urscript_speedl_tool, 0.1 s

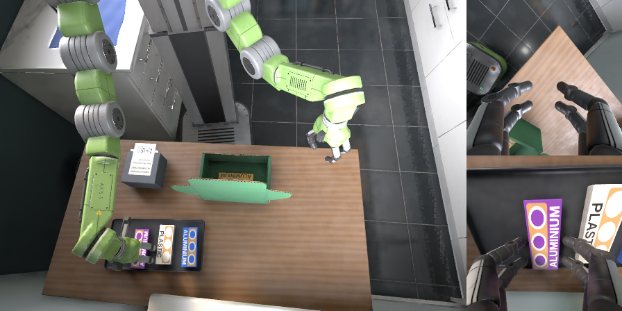R -375 855 -12, -1 99 -12, 100 0 -2, 59, tips 19 -37 147, 18 37 147, -18 38 147, -18 -37 147. L 219 748 290, 9 99 -11, 60 -14 -78, 38, tips 18 27 147, 18 -27 147, -18 -27 147, -18 27 147. Base. Camera 1717, -8 94 35, 100 8 0

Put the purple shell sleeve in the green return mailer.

speedl(in_tool([0.000, 0.000, 0.000, 0.00, 0.00, 0.00]), a=5) # right
rq_move(151) # right
set_thumb([0.000, 0.046, 0.000]) # right
set_index([0.000, -0.027, 0.000]) # right
set_middle([0.000, -0.047, 0.000]) # right
set_ring([0.000, 0.046, 0.000]) # right
speedl(in_tool([0.000, 0.000, 0.000, 0.00, 0.00, 0.00]), a=5) # left
rq_move(177) # left
set_thumb([0.000, 0.000, 0.000]) # left
set_index([0.000, 0.000, 0.000]) # left
set_middle([0.000, 0.000, 0.000]) # left
set_ring([0.000, 0.000, 0.000]) # left
set_base([0.000, 0.000, 0.00])
